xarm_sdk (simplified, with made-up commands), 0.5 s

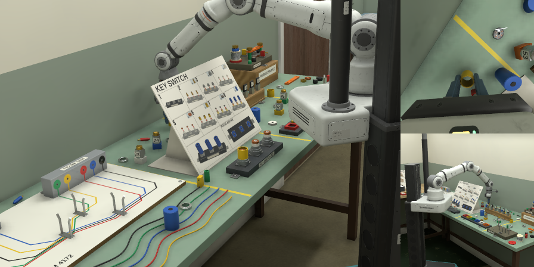R 492 537 36, -1 -1 -100, 3 -100 1, 30. Base. Camera -1386 771 683, 92 -16 -35, -20 -98 -6
arm.set_servo_cartesian([491.7, 537.1, 35.9, 179.6, 0.4, 1.8])
arm.set_gripper_position(234)
base.move(0.0, 0.0, 0.0)

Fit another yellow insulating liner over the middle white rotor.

arm.set_servo_cartesian([464.0, 522.3, 164.3, 179.6, 0.4, 1.8])
arm.set_gripper_position(196)
base.move(0.1, 0.0, 0.0)
